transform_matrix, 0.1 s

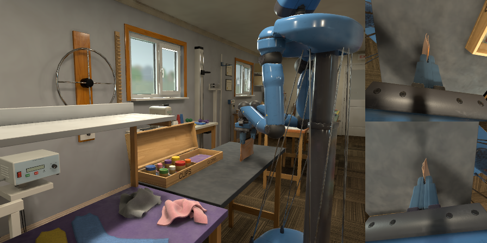R 351 -86 130, 3 0 -100, -98 -22 -3, 2. L 308 109 129, 3 1 -100, 97 22 3, 2. Base. Camera -564 1421 441, 73 -67 -12, -67 -74 -1
right matrix: 0.220 -0.975 0.028 0.351 -0.976 -0.220 0.004 -0.086 0.002 -0.029 -1.000 0.130; gripper: 0.002
left matrix: -0.224 0.974 0.026 0.308 0.975 0.224 0.007 0.109 0.001 0.027 -1.000 0.129; gripper: 0.002
base: 0.000 0.000 0.000

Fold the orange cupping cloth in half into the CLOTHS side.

right matrix: 0.220 -0.972 0.077 0.357 -0.976 -0.219 0.019 -0.063 -0.001 -0.079 -0.997 0.149; gripper: 0.000
left matrix: -0.224 0.972 0.074 0.313 0.975 0.223 0.022 0.133 0.005 0.077 -0.997 0.148; gripper: 0.000
